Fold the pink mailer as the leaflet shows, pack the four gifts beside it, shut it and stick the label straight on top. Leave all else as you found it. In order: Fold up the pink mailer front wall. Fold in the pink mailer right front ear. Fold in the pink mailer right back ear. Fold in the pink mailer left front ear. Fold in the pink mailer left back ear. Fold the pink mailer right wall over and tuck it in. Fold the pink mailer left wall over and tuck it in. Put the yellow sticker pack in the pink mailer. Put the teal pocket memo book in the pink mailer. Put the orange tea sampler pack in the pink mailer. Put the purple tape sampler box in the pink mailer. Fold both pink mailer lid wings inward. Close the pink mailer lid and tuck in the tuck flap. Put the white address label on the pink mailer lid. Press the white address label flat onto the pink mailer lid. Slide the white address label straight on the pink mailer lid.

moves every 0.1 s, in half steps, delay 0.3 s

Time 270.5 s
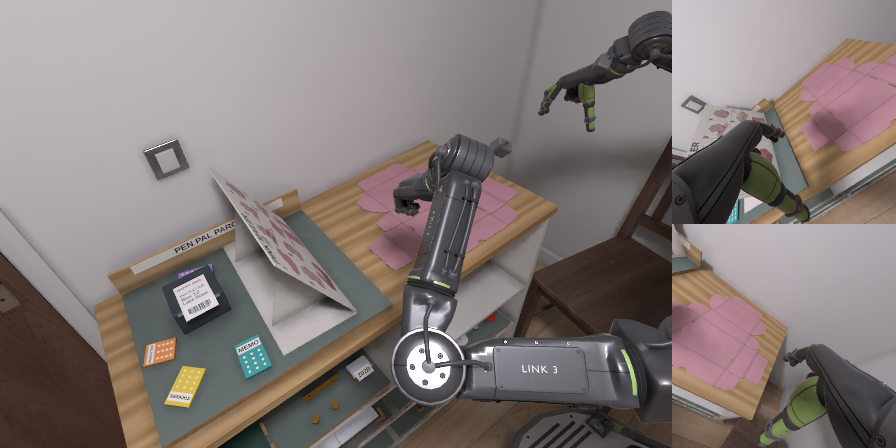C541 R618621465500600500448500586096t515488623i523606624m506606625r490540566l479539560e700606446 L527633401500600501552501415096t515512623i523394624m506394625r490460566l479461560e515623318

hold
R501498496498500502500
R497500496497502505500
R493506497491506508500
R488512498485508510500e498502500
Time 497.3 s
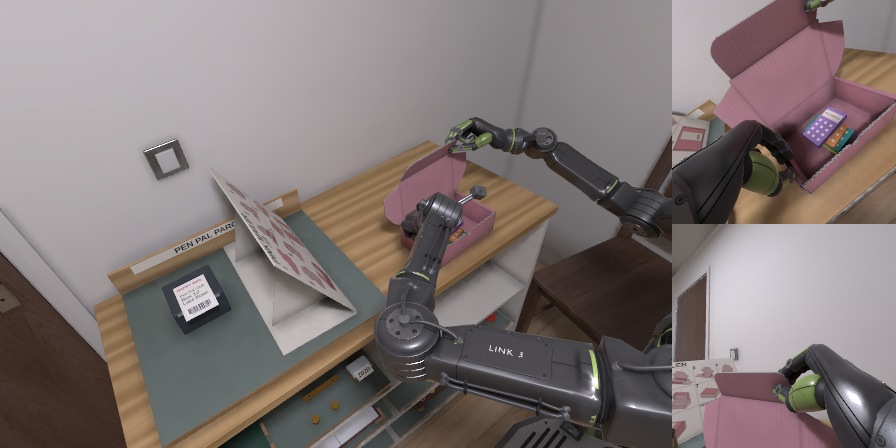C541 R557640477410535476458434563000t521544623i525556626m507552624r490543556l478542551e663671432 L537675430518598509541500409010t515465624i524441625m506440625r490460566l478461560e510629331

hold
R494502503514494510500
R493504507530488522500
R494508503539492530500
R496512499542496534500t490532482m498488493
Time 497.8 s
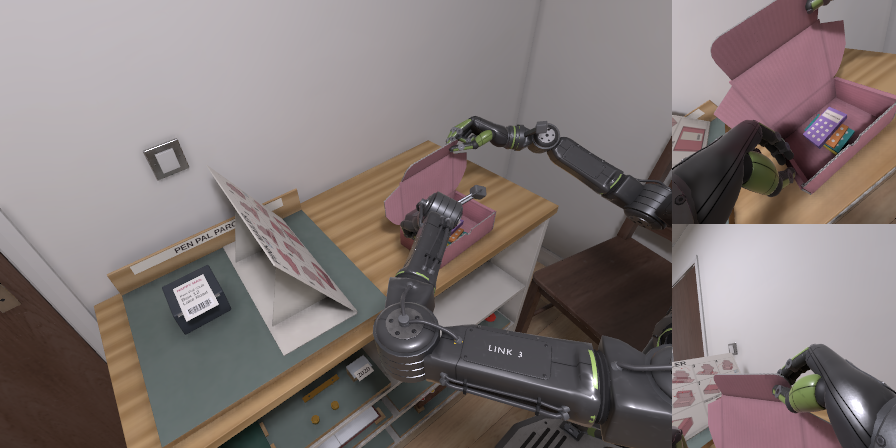C541 R557639477411537474455438565000t520543624i525555626m507552625r490543556l478542551e666668435 L537675430518598509541501409010t515465624i524441625m506440626r490460566l478461560e510629330

R496516501544498535500 Lm500496502
R495520505545500537500
R493522507544500535500m497490495
R493522509542500532500
R495518507530502525500 Lm500497501
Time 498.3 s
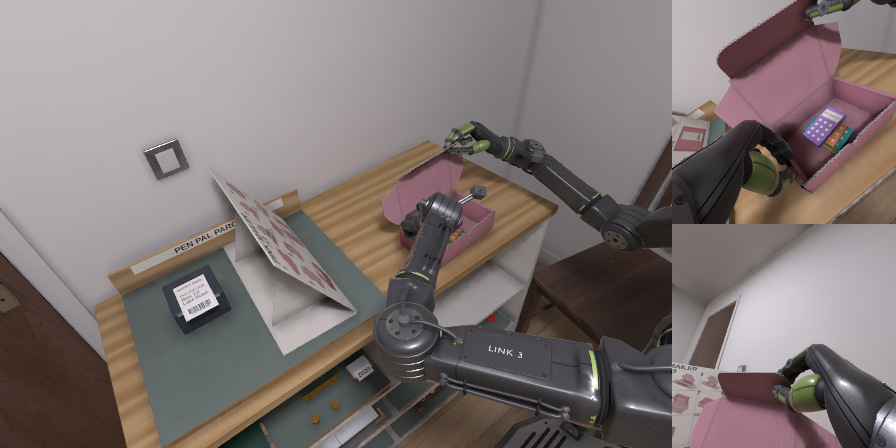C541 R556643479404520480474410535000t520543624i524556626m508551624r490543556l478542551e651675425 L537675429518598509541501409010t515465624i524441625m506440626r490460566l478461560e510629331

R499510504519502517500t489530482m498488493
hold
R502498500500498500500
R503490495481498483500
R505480493462500468500e553538489
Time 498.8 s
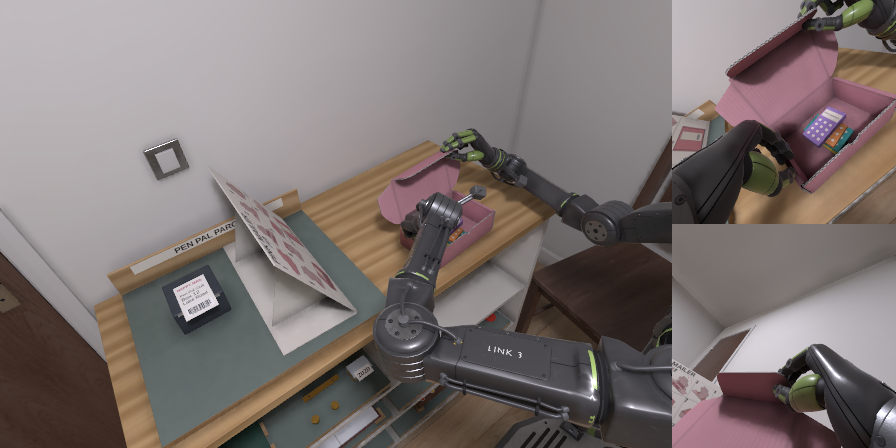C541 R554647481401504484495400508000t520544623i524557627m506551625r490543556l478542551e638670425 L537675430518598509541501409010t515465624i524441625m506440625r490460566l478461560e510629331

R508476489453500461500e574530504
R510476488449500458500e587506526
R507484493461500470500e568492530 Lm501498501
Re529492516
R502496500
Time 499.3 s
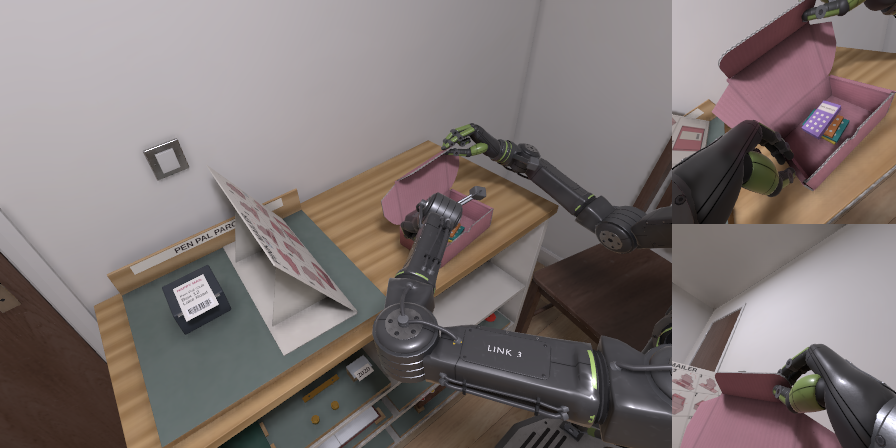C541 R556643479404521480473410535000t519543623i524556626m506552625r490543556l478542551e647675425 L537675429518598509541500409010t515465624i524441625m506440625r490460566l478461560e510629331

Lm500499501
R502498498
Rt492527486i495479490m499489494
Rt495512495i498491496m500495497
Rt500499500i500501500m500501500
Rt500497500i501503500m500503500
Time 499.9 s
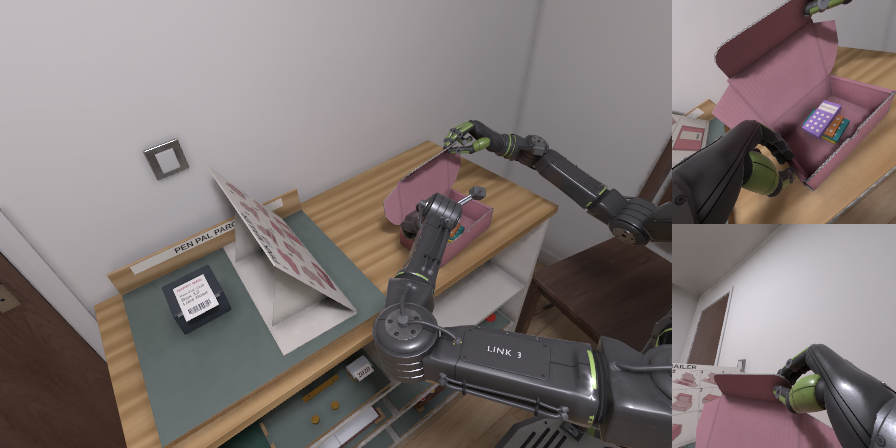C541 R556641478406527477466418546000t518543624i524555626m506552625r490543556l478542551e657674429 L537675429518598509541500409010t515465624i524441625m507440625r490460566l478461560e510629330

Rt499495500i500504500m500504500
Rt497485500i500513499m500515500r500499504l500499503 Lm499499501
Rt497483500 Lm499499502
Rt497488500i500508499r500498507l501498506
Rt498496500i500501500r500499504l500499504
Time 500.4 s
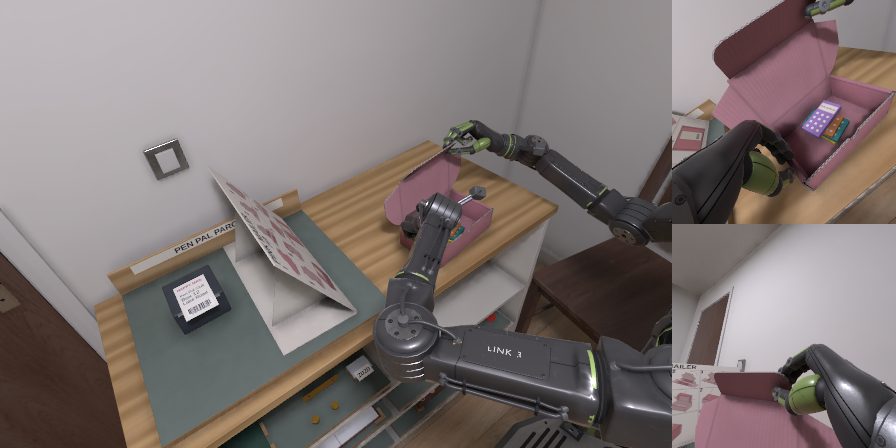C541 R556642478406527477466418546003t519540624i524559626m506555625r490543556l478542551e657674429 L537675429518598509541500409010t515465624i524441625m507440625r490460566l478461560e510629330

Rl500500503 Lm500499501
Rr500500502l500500502
hold
Rr500500502
Rr500500502l500500501
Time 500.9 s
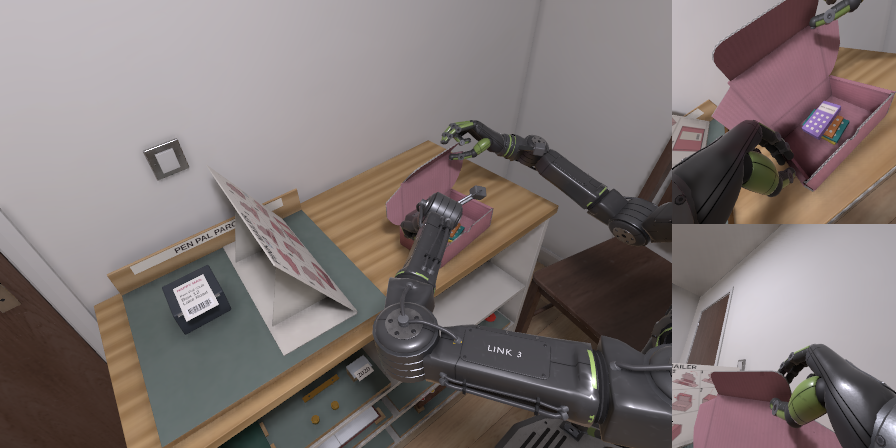C541 R556642478406526477466418546029t515525624i524569626m506569625r490541563l478540558e657674429 L537675430518598509541500409010t515465624i524441625m506441626r490460566l478461560e510629330

Lm501499501
R502496500 L501502496500498498500t500505500i500496500m501495500
R523496517495500497500 L491478491505488491500t500510500i500490500m501488500
R546494537491500493500l501499501 L478444487511476482500m500486500
R551494542481500483500 L460434480522474470500m500494500e481492442
R542498536467498473500 L449450474528480459500m499500499
R533502529458496466500 L441462473531482454500
R526504526453496461500 L438466478533484454500m500502500
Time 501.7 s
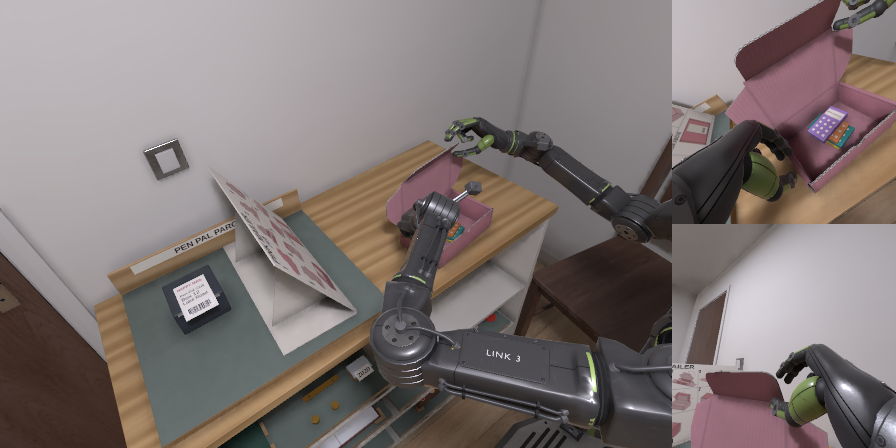C541 R561641482407528476464420548029t515525624i524569626m506569625r490541566l478539559e660672431 L535670429524596515550501413027t515473624i524433625m507430626r490460566l478461560e509628327

R525508526451498459500 L437466498535486454500
R524514524451500459500 L435466523536486458500
R516530522451506459500 L442468554531486465500
R507544519451512461500 L454472576526488472500
R502534512468510475500 L475482559516492483500
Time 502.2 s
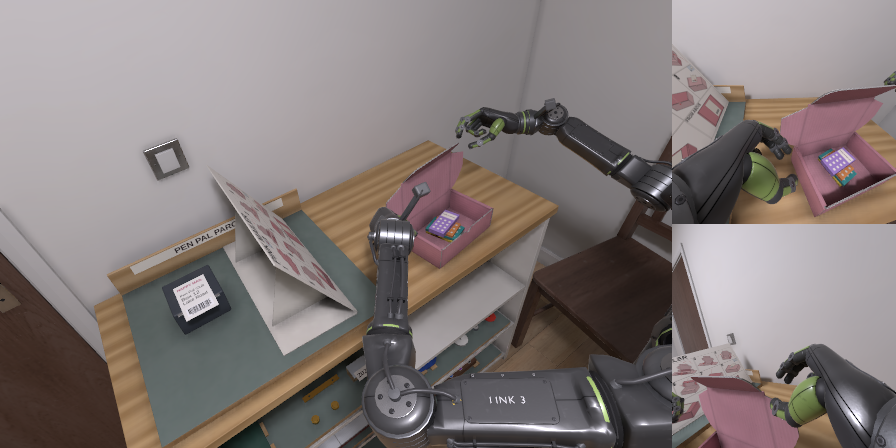C541 R569643490418542461444453569029t515525624i524569626m506569625r490541566l479539560e671657442 L522659425552574542563500422030t515475624i524431625m506430625r490460566l478461560e505634308

R501512504 L494492523
Le501494506
hold
hold
hold
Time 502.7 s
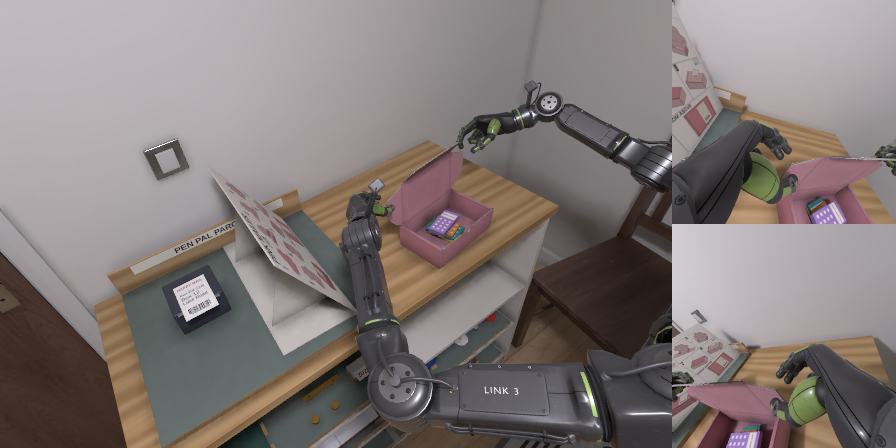C541 R572652495429547448441500581029t515525624i524569626m506569625r490541566l479539560e670649445 L510651440563547562570499429030t515475624i524431625m507431625r490460566l478461560e508639317

hold
L502498500
L502498500
L502498500
hold
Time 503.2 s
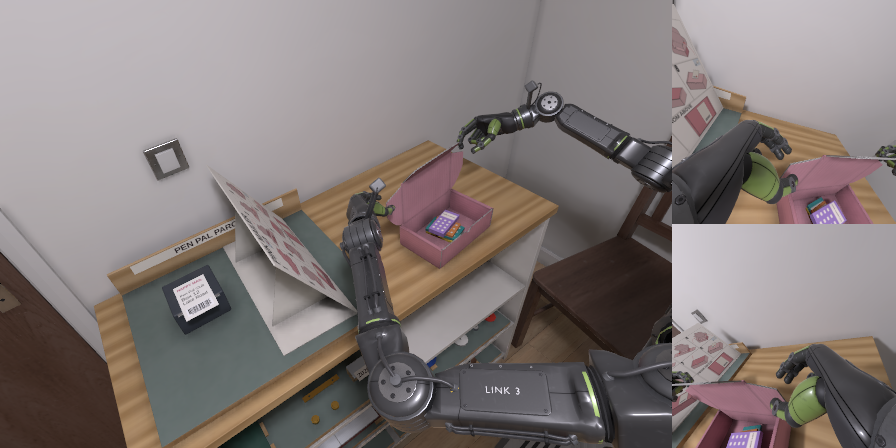C541 R572651494429547448441500581029t515525624i524569626m506569625r490541566l479539560e670649445 L510651440563547562570500429030t515475624i524431625m507431625r490460566l478461560e508639317

hold
R484508486500498500500 L514506514500502500500
R468516477 L529514528500504500500
R459520474500496500500 L532520533500506500500
R464518475500496500500 L529518532
R479510483 L519510517500502500500
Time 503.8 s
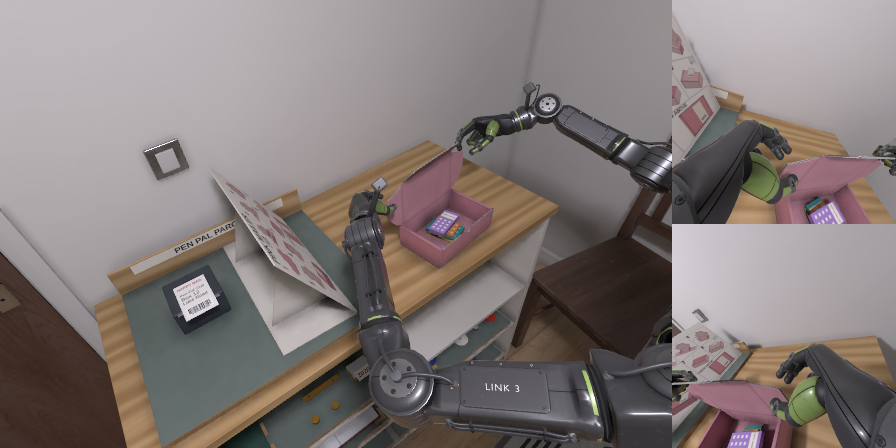C541 R569653492429547447440500580029t515525624i524569626m506569625r490541566l479539560e669649445 L513652442564547561569499428030t515475624i524431625m507431625r490460566l478461560e508639318

hold
R501496496
Re499492504
hold
hold
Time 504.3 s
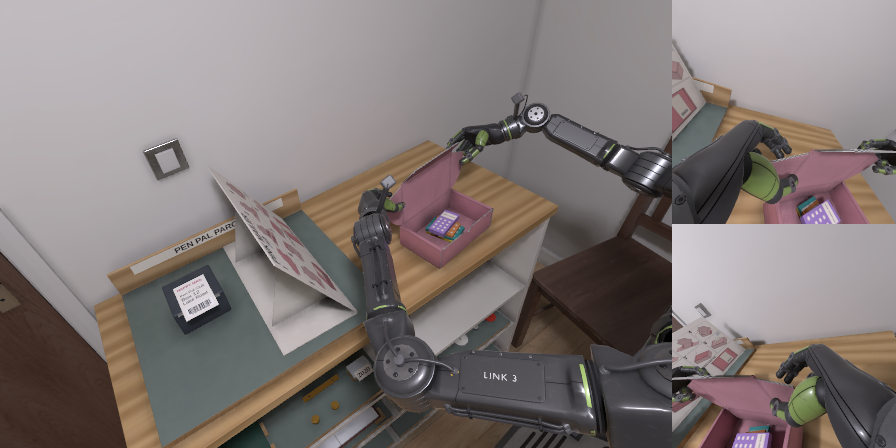C541 R563656489430547446439500579029t515525624i524569626m506569625r490541566l479539560e665651444 L517656448565547559567499426030t515475624i524431625m507431625r490460566l478461560e511641325

L502498500
hold
Rt500504501i500494500m500495500 Lt500497501i500504500m500505500
hold
Rt500504500i500494500m500495500 Lt500496500i500504500m500505500
